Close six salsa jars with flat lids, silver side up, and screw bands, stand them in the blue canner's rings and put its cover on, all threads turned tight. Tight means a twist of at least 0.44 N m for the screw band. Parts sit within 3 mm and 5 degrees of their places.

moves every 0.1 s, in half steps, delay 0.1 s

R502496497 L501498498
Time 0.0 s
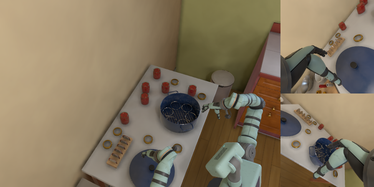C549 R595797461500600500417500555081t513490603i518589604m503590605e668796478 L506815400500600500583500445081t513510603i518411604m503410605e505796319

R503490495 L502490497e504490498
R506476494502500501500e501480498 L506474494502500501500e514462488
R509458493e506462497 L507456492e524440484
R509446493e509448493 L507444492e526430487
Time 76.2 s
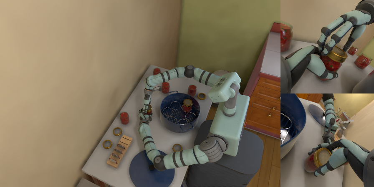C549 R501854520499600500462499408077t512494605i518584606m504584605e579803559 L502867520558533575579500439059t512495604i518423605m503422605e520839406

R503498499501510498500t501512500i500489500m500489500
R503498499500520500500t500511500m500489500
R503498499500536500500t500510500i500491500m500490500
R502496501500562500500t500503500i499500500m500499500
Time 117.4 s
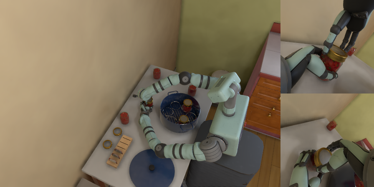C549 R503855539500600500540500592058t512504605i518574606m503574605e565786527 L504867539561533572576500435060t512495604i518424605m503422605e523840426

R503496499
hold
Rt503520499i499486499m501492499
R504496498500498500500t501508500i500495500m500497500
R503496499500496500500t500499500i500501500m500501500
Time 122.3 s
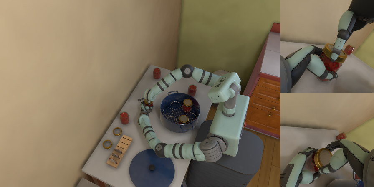C549 R503855539499600501498499600056t506504604i521573606m504574605e569780537 L505867539564533570574499433058t511495604i518424606m503423606e524839427

hold
Rt520542489i496474495 Lt506466493i499524497
Rt521539491i497476496m499488498 Lt503483499i499512500m500506500
Rt521536493i497478497 L503496499t500501500i500500501m500499500
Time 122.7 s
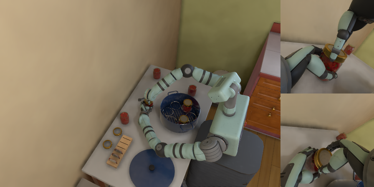C549 R503855539499600500498500600057t507504604i519573606m503574605e569780537 L505867539564533569574499432058t511494604i518424605m503423606e524839427

Rt519534493i497480497m499490498 L492494486i500499500
Rt511532494i497481497m500494499 L474494466t500503500i500499500m500498500
R502482504502500501500t501531496i499483498m501497500 L461490452497500512500t500503500i500501500m500498500
R502460504502496501500t494529497i500484498m501499500 L460488446489508531500t500504500i500500501m500499500e483484469
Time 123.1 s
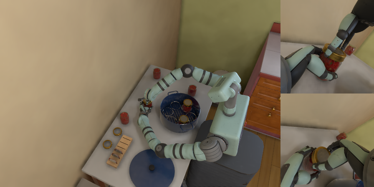C549 R503855538499600500499500600055t528503604i516572605m502569605e569780537 L502867536563533570574500433064t510496604i519420605m503419606e523839425

R509428501500484500500t491527498m502497500 L466484447484516546500t501511500i499494500m500493500e478468471
R519400499500466500500t491526497 L474482450480520558500t502510500i499492499m500492499e472454472
R534388497500448500500t493526497m502494499 L479478448477524563500t502506500i499495499m500495499
R550394494500436500500 L481478442476526565500i500501500m500500499
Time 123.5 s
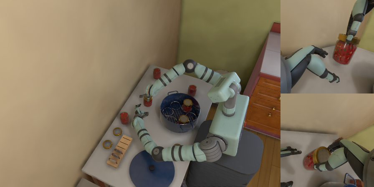C549 R505838539499600500480500598057t520504605i516575605m502573605e579765545 L493865523553564556562516423081t511507604i518413605m503413606e516829415

R565412492500430500500t496526497i501481499m502493499 L476478435478526566500m501503500
R578432490501428498500 L474478426479528564500t501499500
R590450488501426498500t497525497 L471478416478530561500
R600466487498426499500 L468478405481532561500e494462436
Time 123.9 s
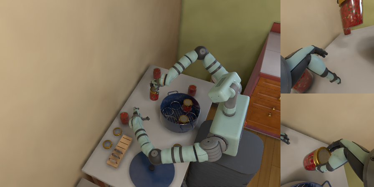C549 R518823537499600500439499579057t516504605i517575605m503574605e594758558 L487862510527589537538526411080t512507604i518415605m504415605e513821406

R603478486498428499500 L466476396484532555500
R599486486499428497500 L463474390485532549500
R589490487499428497500 L462476387488532544500
R578498490501426498500 L461478384488532540500
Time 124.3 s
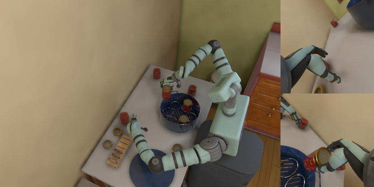C549 R539818535499600500406499535058t514504605i518575605m503574605e618761574 L478858487493597522505522403079t513506604i518415605m504415605e513814390

R563504491500428500500t499526497i499482499 L459480383490532536500
R548510493498434499500 L458482385491534534500
R531512495498448499500 L456486389491534534500e521492452
R514512496498464499500 L457490396492534533500
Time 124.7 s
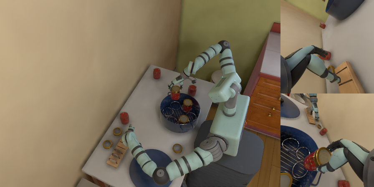C549 R554820533499600500402499479058t513504605i518575605m503574605e637770582 L467854458467593519472510405079t513506604i518415605m504415605e520812371

R505508499498480499500 L459496408493528524500
L463504425496518514500
L471510451499508506500
L481514477
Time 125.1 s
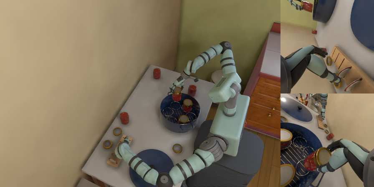C549 R555822533500600499406499466058t512504605i518575605m503574605e638772582 L459853441457588523455501411079t513506604i518415605m504415605e522812368

L491512492
hold
hold
hold
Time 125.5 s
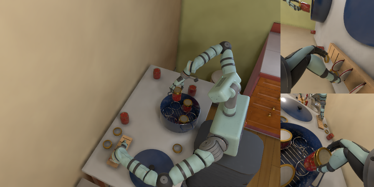C549 R555822533500600499406500466058t512504605i518575605m503574605e638772582 L456856438457587523454500411079t513506604i518415605m504415605e522814369

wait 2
L502496501
hold
L502496501
hold
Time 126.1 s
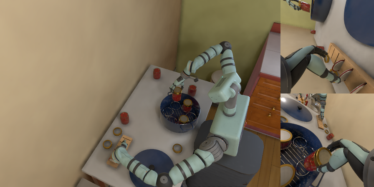C549 R555822533500600499406500466058t512504605i518575605m503574605e638772582 L455856439457587523454500411079t513506604i518415605m504415605e522814369

hold
R503518499 Lt500495500i500504500m500503500
R504542500 Lt500489500i500510500m500509500
R503562502503498499500m502491498 Lt500487500i500512500m500512500
R503572502 Lt500487500i500511500m500512500
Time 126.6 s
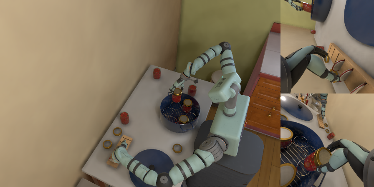C549 R555829533500600500406500466058t512504605i518575605m503574605e636775583 L455856439457587523454500411065t513499604i518422605m504421605e522814369

R503572502e480522507 Lt500486500i500512500m500512500
R503564502 Lt500487500i500512500m500512500
R504552500 Lt500489500i500512500m500512500
R504542500 Lt500497500i500502500m500501500
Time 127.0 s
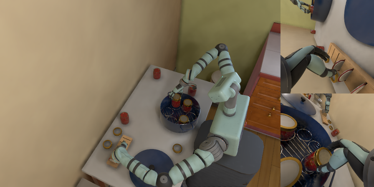C549 R555845534500600500406500466058t512504605i518575605m504574605e633780585 L455856439457587523454500411034t513483604i518437606m504436606e522814369

R504530500 Lt500490498i500506499m500503499
R504520500t502525497i498482498m501491499 Lt500498500i500503500m500504500
R503506499 Lt500496499i500505499m500504499
Lt501489497i499510498m500506499
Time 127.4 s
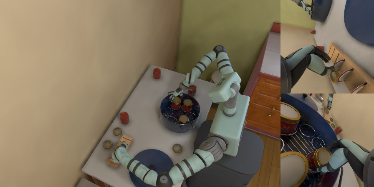C549 R555852534500600500406500466058t512504605i518574605m504574605e632783585 L455856439457587523454500411022t513476604i518443605m504442605e522814369

Lt500501500i500501500m500501500
Lt500495499i500504499m500503499
R503498499t502520499i498487500m501494500 Lt499507502i500495501m500499501
Rt501507500i499496500m500498500 Li500496501
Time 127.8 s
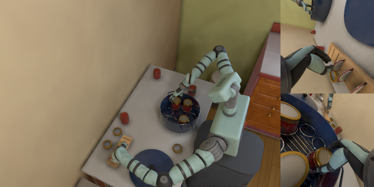C549 R555852534500600500406500466058t512504605i518574605m504574605e632783585 L455856439457587523454500411014t513473603i518448604m504445605e522814369

R503492499t500499500i500501500m500501500
R503474499t500499500i500501500m500501500
R503452502t500499500i500501500m500502500
R511440516502498501500t500498500i500502500m500502500
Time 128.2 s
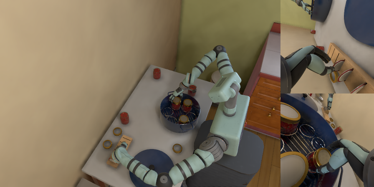C549 R555849534500600500406500466062t513502605i518576605m504575605e633780585 L455856439457587523454500411022t512478604i518444605m504444605e522814369

R525442536500496500500t500494500i500507500m500507500
R547462562500496500500t500489499i500509500m500511500
R565482582500496500500t500490499i500508500m500511500
R579500586500496500500i500506499
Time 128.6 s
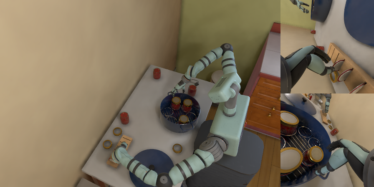C549 R560839542499600501407500464075t512495604i518583605m504582605e646778584 L455856438457587523454500411022t512478604i518444605m504444605e522814369

R586512583501496498500
R588520575501496498500
R586524567499496497500
R575526551499496497500e559508470
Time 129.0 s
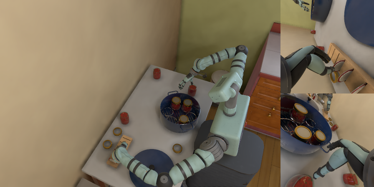C549 R580842562499600501408499460081t512489603i518587605m504589605e673778575 L456856439457587523454500411022t512478604i518444605m504444605e522814369

R559528534
R537526520501498498500
R518522508
R508512502
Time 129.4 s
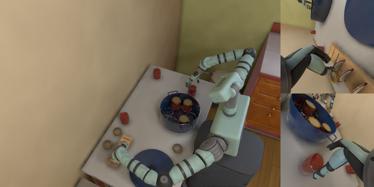C549 R591848568500600500409500458081t512489603i518587605m504589605e679780572 L456856439457587523454500411022t512478604i518444605m504444605e522814369

hold
hold
hold
hold
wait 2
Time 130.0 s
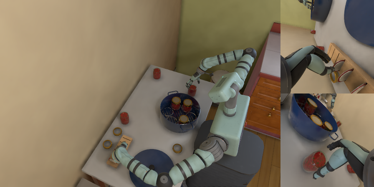C549 R591849569500600500409500458081t512489603i518587605m504589605e679780572 L456856439457587523454500411022t512478604i518444605m504444605e522814369

hold
R501510498t500508501i500497500m500497500 L500510500499498502500t500497500i500503500m500503500
R501524498t500513501i500492500m500492500 L499522502t500495500i500505500m500505500
R501526498t500515501i500489500m500488500 L499526502500498500500t500495500i500505500m500506500
R501522498499500502500t500513500i500492499m500488500 L499522502500496500500t500495500i500505500m500506500
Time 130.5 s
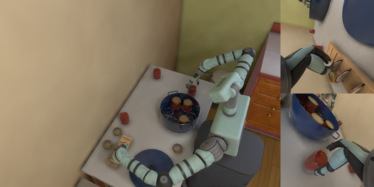C549 R591854569500600500409500458066t513501604i518578606m504581605e677780573 L455860439456587522455500411014t513474604i518448605m504448606e522816370

R503512499t500512500i500491499m500488500 L500510500t500496500i500505500m499506500
Rt500501500i500489500m500488500 Lt500496500i500505500m499506500
Rt500503500i500498500m500501500 L503496499t500496500i500506500m500506500
Rt500508500 Lt500495500i500506500
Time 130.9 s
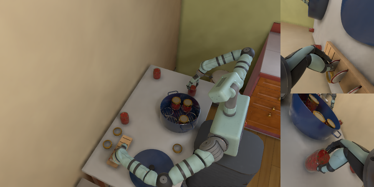C549 R591855569500600500409500458054t512504604i518571605m504571606e677780574 L455862439456587521456500410003t513469605i518454606m503455606e522817370

Lt500497500m500502499
Rt501509500i500497500m500499500 Lt500496498i500503498m500502498
Rt501506500m500497500 Lt501494498i500503498m500503498
Lt501493498m500504499
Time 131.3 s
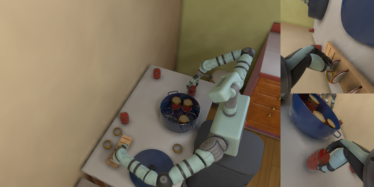C549 R591855569500600500409500458054t512509605i518575605m504575605e677780574 L455862439456587521456500410000t513468604i518456605m503456605e522817370

R501498498 L501498498i500504499
R501498498
hold
R500498500
hold
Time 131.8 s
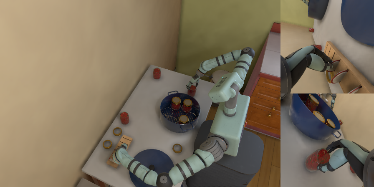C549 R591855569499600500409500458053t513509605i518575605m504575605e677780574 L455862439456587521456500410000t513468605i518456606m503456606e522817370

hold
Rt500512499i499491500m500496499
R501494498t501520497i499485500m500493499
R501476498t501526495i499482499m500491499
R499454497500502500500
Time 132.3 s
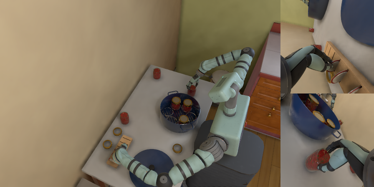C549 R591854569500600500409500458051t513509605i517573605m503574605e677780573 L455862439456587521456499410000t513468605i518456606m503457606e522817370

R487424490500504500500i500482498m500491499
R472404484500504500500
R454396475500506500500
R437402465500506500500
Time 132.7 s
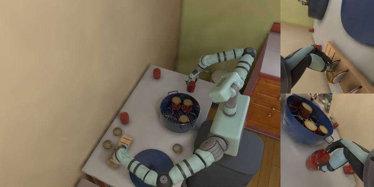C549 R585836566500600500408500462051t512509605i518573605m503573605e677778573 L455862439456587521456499410000t513468605i518456606m503457606e522817370

R423418457499506502500
R416432450499508502500
R411442446499508502500
R410452440499506502500e390482526
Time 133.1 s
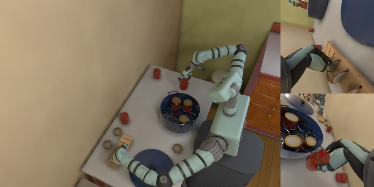C549 R567821556500600500406500466051t512509605i518573605m503573605e659776581 L455862439456587521456499410000t513468605i518456606m503457606e522817370

R410462436501506503500e387476515
R410468433502506501500
R409476430499506502500 Lm501504498
R408480427499504502500
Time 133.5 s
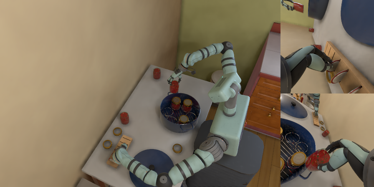C549 R546815541501600500404501471051t512509605i518573605m503573605e634771582 L455862439456587521456499410000t513468605i518456606m503457606e522817370

R409486426501504503500
R412494425501506503500
R415504424499506502500e392486455
R417514424499506502500
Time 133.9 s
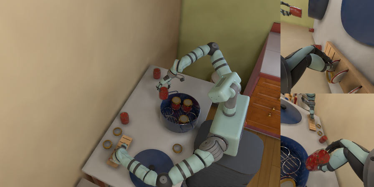C549 R526814524501600500403501474051t512509605i518573605m503573605e609767574 L455862439456587521456499410000t513468605i518456606m504457606e522817370

R421528426501506503500
R425542426501506503500
R433558433501506503500t503526495m501491499
R445572440501506503500
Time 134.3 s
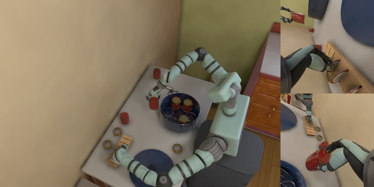C549 R511822510501600500402501478051t512509605i518573605m503573605e593768564 L455862439456587521456500410000t513468605i518456606m504457606e522817370

R460580453499504502500
R473582468499504502500
R483578481e468544479
R492572490e476542486
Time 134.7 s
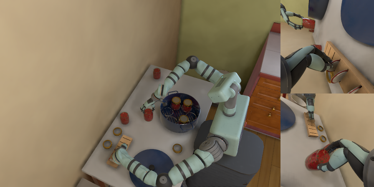C549 R503839500500600500402500481051t513509605i518573605m504573605e580777555 L455862439456587521456500410000t513468605i518456606m504456606e522817370

R498560496e483540493
R502550501e487534495
R503532502
R503520502
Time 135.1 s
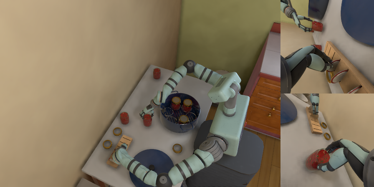C549 R501853498500600500402500481051t513509605i518573605m504573605e576785552 L455862439456587521456500410000t513468605i518456606m504456606e522817370

R503506502
R504500500
hold
hold
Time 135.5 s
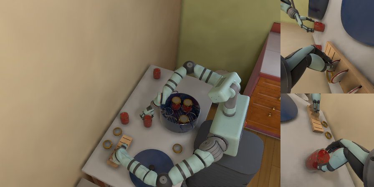C549 R502855499500600500402500481051t513509605i518573605m504573605e576787553 L455862439456587521456500410000t513468605i518456606m504456606e522817370

R502500501t501520497i499487499m500494499
R502494501t500507500i499496500m500498500
R504476500t500499500i500501500m500501500
R505458499t500499500i500501500m500501500
R518454485t500499500i500502500m500502500
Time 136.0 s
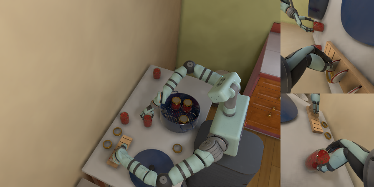C549 R502853499500600500402500481054t513507605i518574605m504574606e576786553 L455862439456587521456500410000t513468605i518456606m504456606e522817370

R534462466500498500500t500496500i500503500m500504500
R554482444t500490500i500509500m500509500
R571502426t500486499i500513499m500513499
R578514418500498500500i500509499m500509499 Lt502493498m500505498
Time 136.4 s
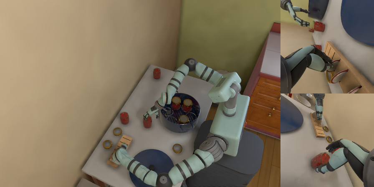C549 R510847489499600500402499480068t513501605i518581606m504581606e577780552 L455862439456587521456500410000t513468605i518456606m504456606e522817370

R578518418i500502500m500503500
R575522419501498498500m500499500e476494454
R575524419e472500444
R577526420500498500500e473504440
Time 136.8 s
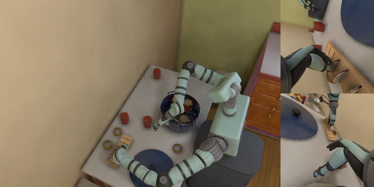C549 R529853469499600501402500479081t513493604i518586605m504586605e571778540 L455862439456587521456500410000t513468605i518456606m503456606e522817370

R576528422
R571532426498498499500
R566534432
R552532447
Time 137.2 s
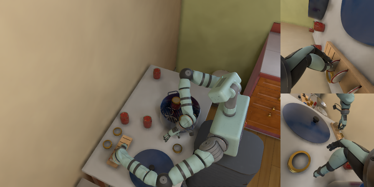C549 R543859455499600500402499478081t513492604i518586605m504586605e567780528 L455862439456587521456500410000t513468605i518456606m503456606e522817370

R539530461500498500500
R525526477
R512520491
R504510498
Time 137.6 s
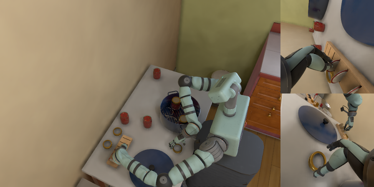C549 R550866447499600500403499477081t513492604i518586605m504586605e564786517 L455862439456587521456500410000t513468605i518456606m503456606e522817370

hold
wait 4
R503498502
hold
hold
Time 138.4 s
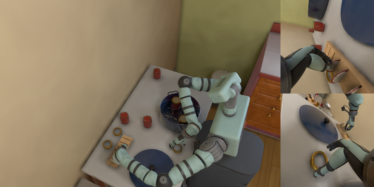C549 R550867447499600500403500477081t513492604i518586605m504586605e564787517 L455862439456587521456500410000t513468605i518456606m503456606e522817370

hold
R502512501t500504501i500499500m500499500
R501526503t500510502i499495501m500497500
R501528503t500503500i500498500
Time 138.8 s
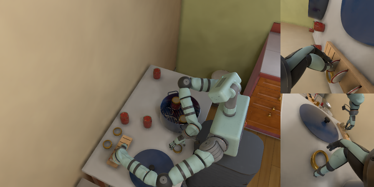C549 R550869447500600500403500477078t513494604i518585605m504585605e563788517 L455862439456587521456500410000t513468605i518456606m503456606e522817370

R503524502t500506501i500497501
R502514501t500513501i500492501m500495500
Rt500497499i500500499m500499500
hold
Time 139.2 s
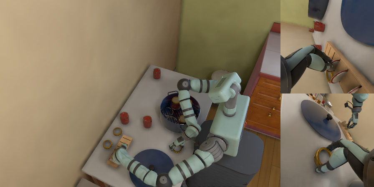C549 R550874448500600500403500477064t513504606i518579606m504581605e563792517 L455862439456587521456500410000t513468605i518456606m503456606e522817370

Rt500491498i500505498m500502500
Rt500501500i500499500m500497500
Rt500509500i500491500m500491500 L502494501
Rt500513500i500486500m500488500 L502488501
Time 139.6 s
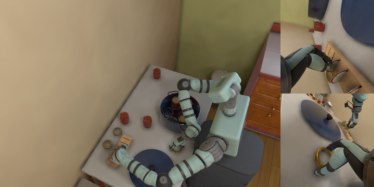C549 R550874448500600500403500477070t513498604i518581605m504580605e563792517 L455862439456587521456500410000t513468605i518456606m503456606e522817370

Rt500503500i500498500m500499500 L503480499
R504496500t500510501i500496501m500499500 L503470499
Rt501521500i499490501m500496500 L503466499
R504494500t501525498i499484500m500492499 L503464502e496480502
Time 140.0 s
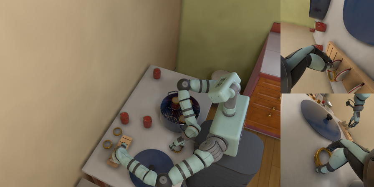C549 R550874448499600500403500477059t513505605i518576606m503576605e563792517 L454857439456587521456500410000t514467605i518456606m503457606e522815369

R502476501498500499500m500491499 L505458503504500498500
R501454503t501524497i500483499m500490499 L511452509510500492500
R500426512498502499500 L529452533524498479500t500494498i499505498
R497406521498504499500 L552454558534498469500
